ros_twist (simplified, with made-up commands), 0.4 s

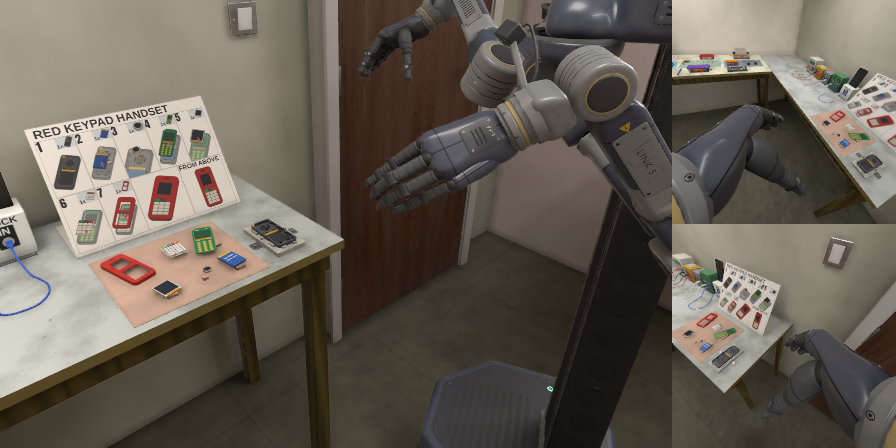R 446 -91 1158, 9 48 -87, 99 -17 2, 96, tips 15 -12 123, 21 106 124, 4 106 125, -13 107 122, -28 104 102. L 247 415 1139, 61 -33 -72, -52 -85 -6, 96, tips 15 12 123, 21 -106 124, 4 -106 125, -13 -107 122, -28 -104 102. Base. Camera 100 996 1401, 35 -80 -49, -92 -39 -1

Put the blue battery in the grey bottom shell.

right_twist: {linear: {x: 0.006, y: 0.006, z: -0.002}, angular: {x: 0.00, y: 0.00, z: 0.00}}
right_gripper: {position: 0.096}
right_thumb: {thumb_x: 0.000, thumb_y: 0.000, thumb_z: 0.000}
right_index: {index_x: 0.000, index_y: 0.000, index_z: 0.000}
right_middle: {middle_x: 0.000, middle_y: 0.000, middle_z: 0.000}
right_ring: {ring_x: 0.000, ring_y: 0.000, ring_z: 0.000}
right_little: {little_x: 0.000, little_y: 0.000, little_z: 0.000}
left_twist: {linear: {x: 0.005, y: 0.006, z: -0.003}, angular: {x: 0.00, y: 0.00, z: 0.00}}
left_gripper: {position: 0.096}
left_thumb: {thumb_x: 0.000, thumb_y: 0.000, thumb_z: 0.000}
left_index: {index_x: 0.000, index_y: 0.000, index_z: 0.000}
left_middle: {middle_x: 0.000, middle_y: 0.000, middle_z: 0.000}
left_ring: {ring_x: 0.000, ring_y: 0.000, ring_z: 0.000}
left_little: {little_x: 0.000, little_y: 0.000, little_z: 0.000}
cmd_vel: {linear: {x: 0.115, y: 0.182}, angular: {z: 0.415}}
